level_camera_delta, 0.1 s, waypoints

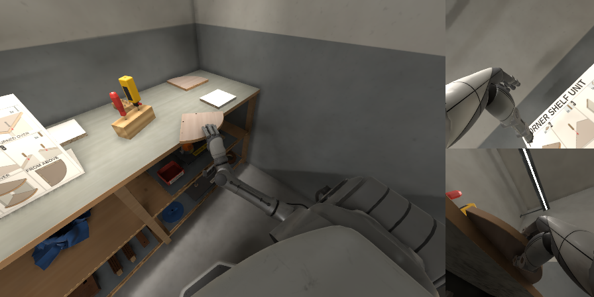R -81 470 577, -40 0 92, 0 -100 0, 18, tips 16 34 133, 26 68 135, 7 68 136, -12 68 131. L -737 122 145, -64 65 40, 39 73 -56, 104, tips 9 10 133, 25 -112 135, 7 -113 135, -11 -113 131. Base. Head -33 45. Camera 478, 0 71 70, 100 0 0

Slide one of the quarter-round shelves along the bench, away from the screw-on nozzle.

R500500500500498500518t498490501i499511500m500510500r500510500 L500500500501500500500t500500500m500500500 B500500500 E502500
